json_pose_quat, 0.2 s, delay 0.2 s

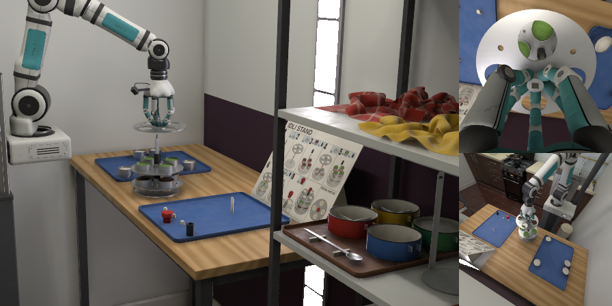R 468 -140 262, 1 -1 -100, 68 74 0, 20, tips 0 -18 147, 17 -5 147, 10 15 146, -11 15 146, -17 -5 147. Base. Camera -348 -2233 707, 45 86 -24, 89 -46 2
{"arm": {"position": [0.468, -0.140, 0.262], "rotation": [0.005, 0.363, 0.932, -0.004], "gripper": 0.020, "thumb": [0.000, -0.018, 0.147], "index": [0.017, -0.005, 0.147], "middle": [0.010, 0.015, 0.146], "ring": [-0.011, 0.015, 0.146], "little": [-0.017, -0.005, 0.147]}, "base": [0.000, 0.000, 0.000]}

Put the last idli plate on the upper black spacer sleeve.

{"arm": {"position": [0.463, -0.124, 0.241], "rotation": [0.001, 0.359, 0.933, 0.001], "gripper": 0.005, "thumb": [0.000, -0.002, 0.138], "index": [-0.005, 0.002, 0.133], "middle": [-0.002, -0.003, 0.134], "ring": [0.000, -0.003, 0.134], "little": [0.007, -0.001, 0.133]}}
